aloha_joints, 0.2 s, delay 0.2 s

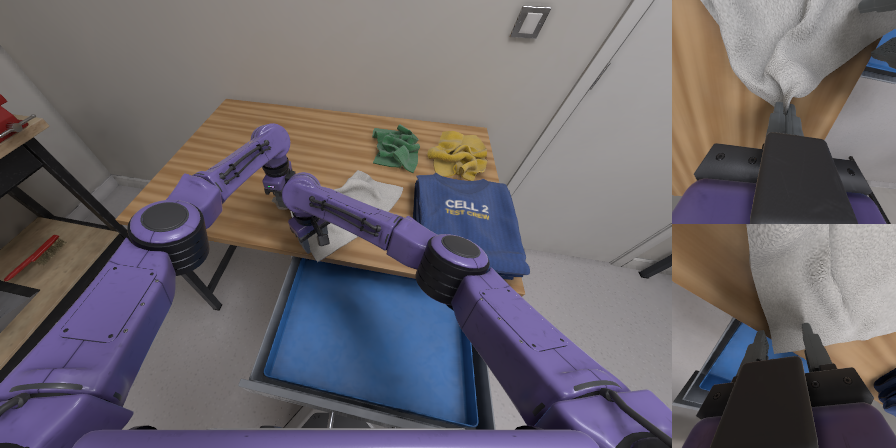R joints 70 -7 98 49 -84 -104 51, 561 60 851, 5 -7 -100, 61 -78 9, 50. L joints 84 5 79 26 -53 -95 -53, 677 155 891, 0 0 -100, -98 20 0, 5. Torso joints 779. Base. Head 0 52. Camera 125 0 1488, 62 0 -79, 0 -100 0
[1.464, 0.090, 1.373, 0.448, -0.925, -1.660, -0.918, 0.05, 1.220, -0.116, 1.714, 0.859, -1.466, -1.821, 0.882, 0.53, 0.779, 0.000, 0.000, 0.000, 0.000, 0.906]

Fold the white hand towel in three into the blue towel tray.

[1.464, 0.090, 1.373, 0.449, -0.925, -1.660, -0.921, 0.00, 1.203, -0.133, 1.693, 0.816, -1.488, -1.771, 0.853, 0.53, 0.779, 0.000, 0.000, 0.000, 0.001, 0.905]
